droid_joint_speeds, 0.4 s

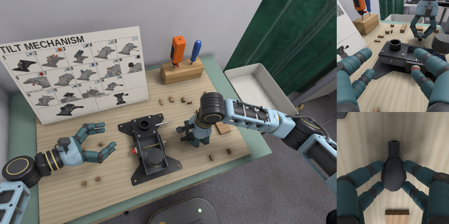R joints 57 25 -66 102 62 -103 67, 433 -61 49, 0 0 -100, 100 0 0, 26, tips 19 -20 130, 19 22 131, -19 22 131, -19 -21 131. L joints 38 72 -56 87 161 -61 -14, 492 247 125, 24 -94 -22, -97 -25 -1, 59, tips 19 38 131, 19 -38 131, -19 -37 132, -19 38 131. Torso joints 640. Base. Camera 253 182 692, 42 -25 -87, -33 -94 11

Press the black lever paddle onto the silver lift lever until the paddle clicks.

[0.06, -0.02, 0.02, -0.13, 0.02, -0.01, -0.10, 0.90, 0.000, 0.000, 0.000, 0.000, 0.000, 0.000, 0.000, 0.000, 0.000, 0.000, 0.000, 0.000, 0.04, -0.16, 0.02, -0.11, -0.18, -0.07, 0.08, 0.49, 0.000, -0.003, 0.000, 0.000, 0.006, 0.000, 0.000, 0.006, -0.003, 0.000, -0.005, -0.002, 0.000, 0.000, 0.000, 0.000]
